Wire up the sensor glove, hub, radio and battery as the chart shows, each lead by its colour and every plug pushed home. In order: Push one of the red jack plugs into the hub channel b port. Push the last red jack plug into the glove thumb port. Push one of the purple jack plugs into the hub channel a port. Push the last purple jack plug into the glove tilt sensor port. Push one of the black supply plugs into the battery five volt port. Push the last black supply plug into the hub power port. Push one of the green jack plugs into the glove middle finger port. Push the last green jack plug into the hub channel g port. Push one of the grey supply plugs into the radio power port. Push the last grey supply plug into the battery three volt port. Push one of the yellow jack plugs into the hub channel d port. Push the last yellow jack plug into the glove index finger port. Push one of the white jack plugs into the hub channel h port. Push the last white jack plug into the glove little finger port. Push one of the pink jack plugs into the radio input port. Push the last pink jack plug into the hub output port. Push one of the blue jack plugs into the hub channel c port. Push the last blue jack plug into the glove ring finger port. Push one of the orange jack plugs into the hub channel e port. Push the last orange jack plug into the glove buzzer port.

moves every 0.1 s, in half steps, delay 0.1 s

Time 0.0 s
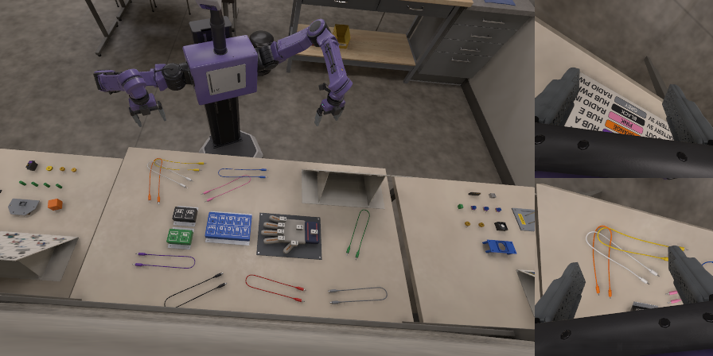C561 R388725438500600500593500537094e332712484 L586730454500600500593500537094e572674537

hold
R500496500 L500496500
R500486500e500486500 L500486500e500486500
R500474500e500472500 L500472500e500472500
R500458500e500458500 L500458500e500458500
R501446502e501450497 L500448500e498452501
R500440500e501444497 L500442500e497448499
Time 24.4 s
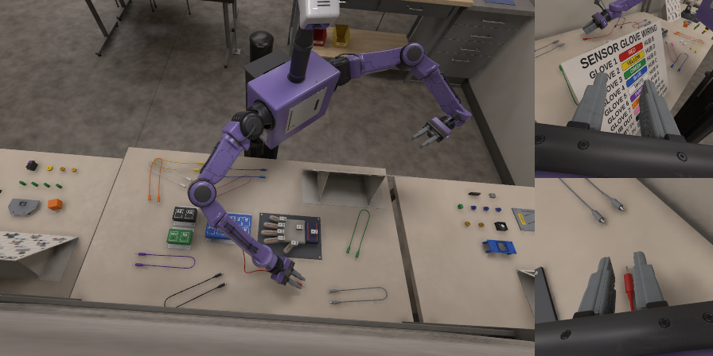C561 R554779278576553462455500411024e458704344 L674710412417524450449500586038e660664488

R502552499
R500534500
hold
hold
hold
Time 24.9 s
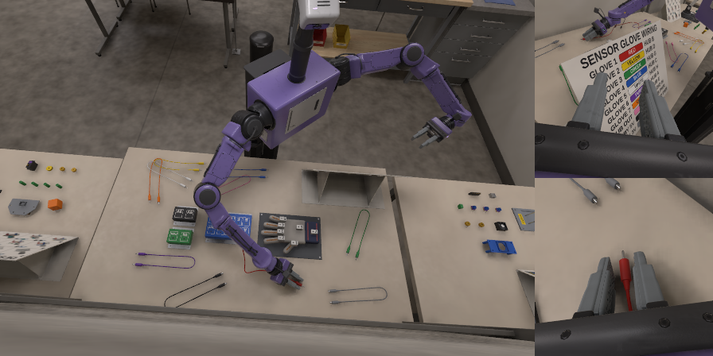C561 R555786278576553462455500411024e461710345 L674710412417524450449500586038e660664488

R499502503500498500476
hold
hold
hold
hold
hold
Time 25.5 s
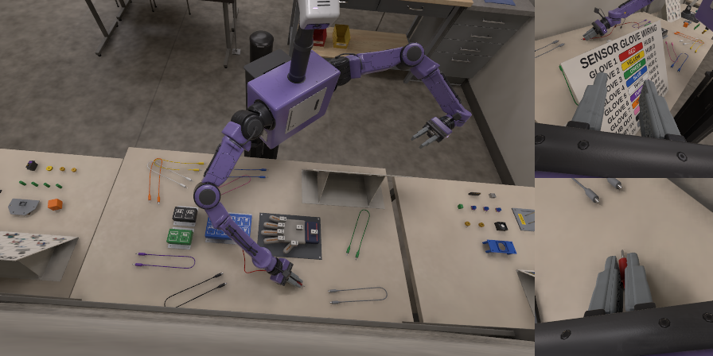C561 R555786279576553463456500410010e461710345 L674710412417524450449500586038e660664488

R499494498
R500482500
R501460502500500504500
R500444504498502510500
R500432504484512514500
R495430504467524515500e487426486
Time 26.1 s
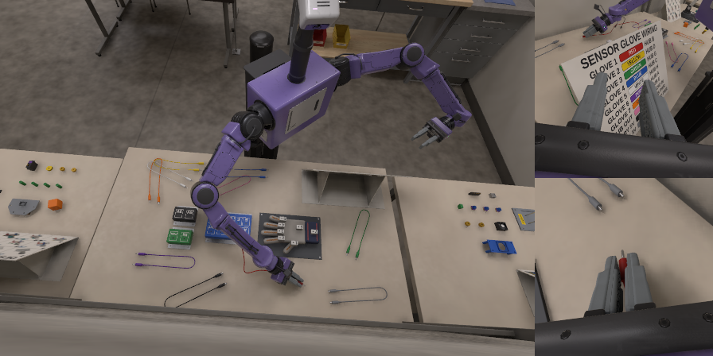C561 R555779279574555461455497411010e459699341 L674710412417524450449500586038e660664488

R493432510462530522500e491440491
R492434512467534528500
R491440519482532537500
R490446522495530542500
R490448526507526545500
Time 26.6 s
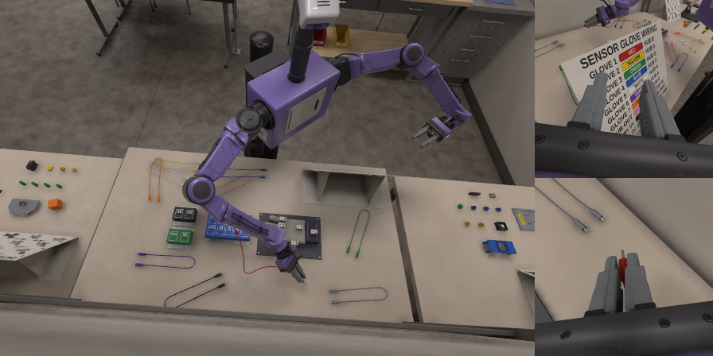C561 R553763281550556434440467427010e458688340 L674710412417524450449500586038e660664488

R492450530518522549500
R494454536529514549500
R497460541535508548500
R496472546541504547500
R498482549543500546500
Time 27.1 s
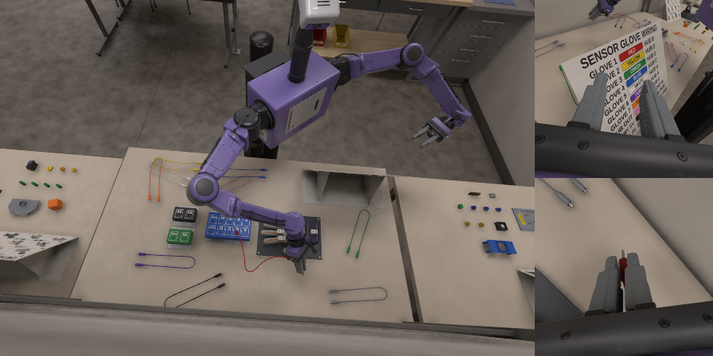C561 R551752290513581443446458427010e465681335 L674710412417524450449500586038e660664488

R499490555545496546500
R500496559546492543500e559484480
R500498564546488543500e564484482
R501502565548486542500
R500502564548484542500
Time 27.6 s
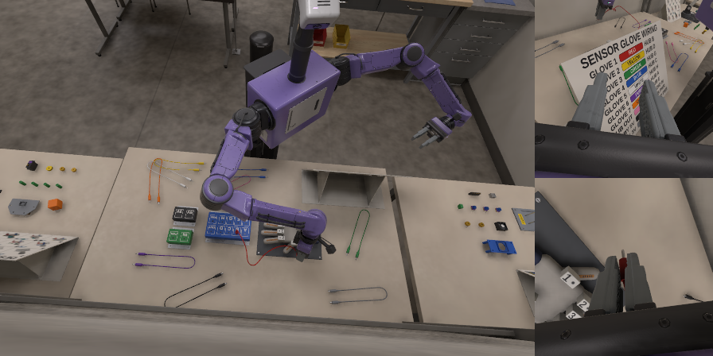C561 R550751302487595471462468413010e479675331 L674710412417524450449500586038e660664488

R500508564548482542500
R501514561546478543500
R499526555541474543500
R498538545534474535500
R499550531523476527500
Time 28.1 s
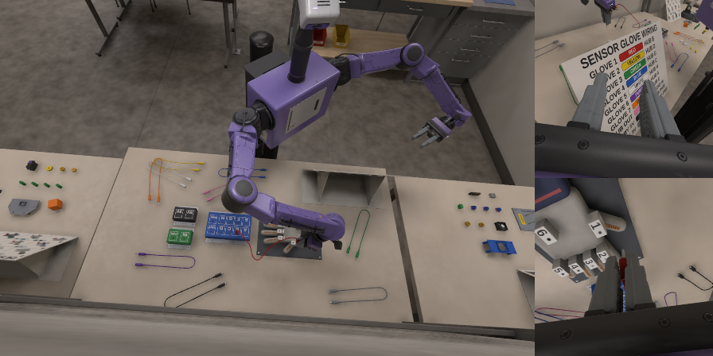C561 R549755316455589500487493401010e498674329 L674710412417524450449500586038e660664488

R500556520515484518500
R499554512508492512500
R498542505
R498528501
R500516500
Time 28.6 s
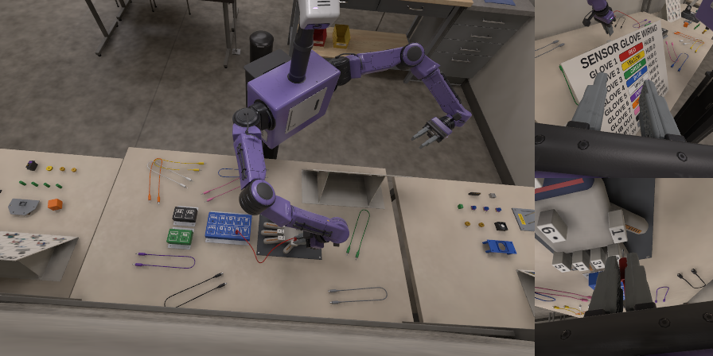C561 R549766319446584503494500400010e506679330 L674710412417524450449500586038e660664488

hold
hold
hold
hold
R499502503
R497504503
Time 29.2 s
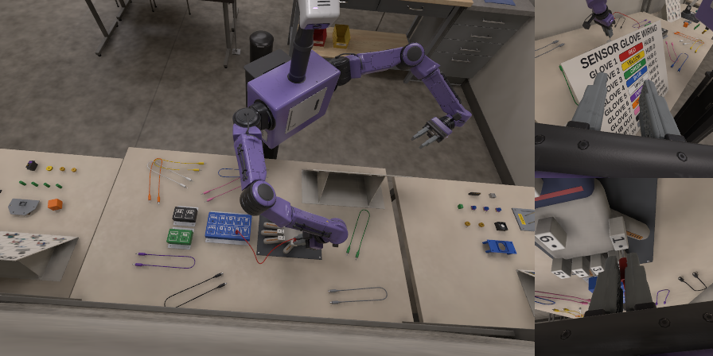C561 R549767319447585502494499400010e506680330 L674710412417524450449500586038e660664488

R497508503
R499508503
R500510500
R502510499
hold
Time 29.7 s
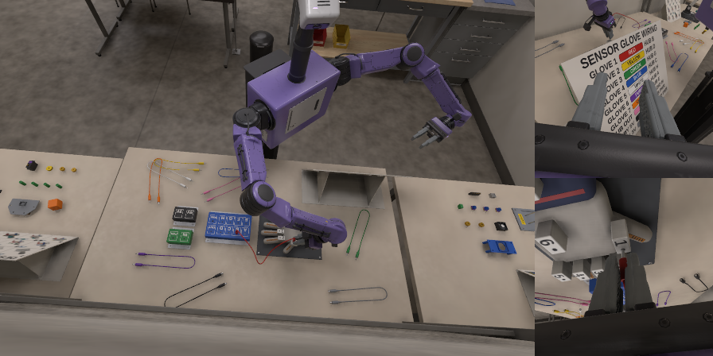C561 R549769319447584503494499400010e506681330 L674710412417524450449500586038e660664488

hold
hold
R500510500
R500520500
R500526500
R500524500
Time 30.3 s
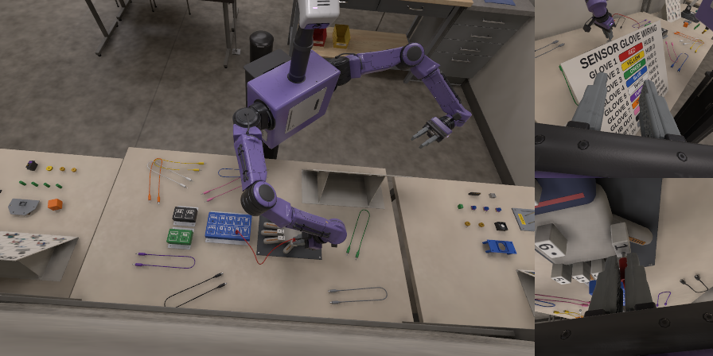C561 R549771319446584502494499400010e508682330 L674709412417524450449500586038e660664488

R498522501
hold
hold
hold
R498504501
R498498501
